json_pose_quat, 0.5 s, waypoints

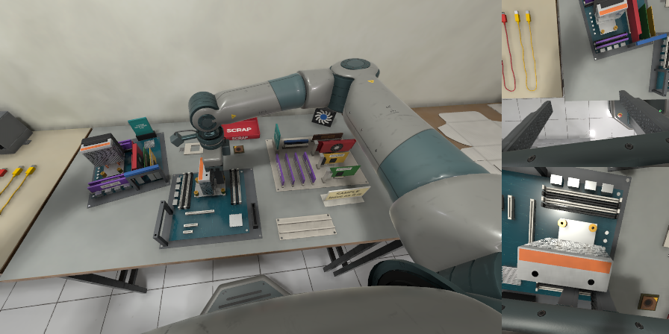R 505 14 39, 0 -1 -100, 100 -9 0, 16. L 427 493 305, 0 0 -100, 3 -100 0, 128. Base. Head -12 52. Camera 129 -12 559, 60 -13 -79, -20 -98 0
{"right": {"position": [0.505, 0.014, 0.039], "rotation": [0.001, 0.739, 0.674, -0.003], "gripper": 0.016}, "left": {"position": [0.427, 0.493, 0.305], "rotation": [0.000, -1.000, -0.013, 0.001], "gripper": 0.128}, "base": [0.000, 0.000, 0.000], "head": [-0.201, 0.902]}

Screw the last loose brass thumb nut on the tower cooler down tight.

{"right": {"position": [0.505, 0.006, 0.040], "rotation": [0.000, 0.531, 0.848, -0.001]}, "left": {"position": [0.426, 0.492, 0.306], "rotation": [0.001, -1.000, -0.013, 0.001]}}
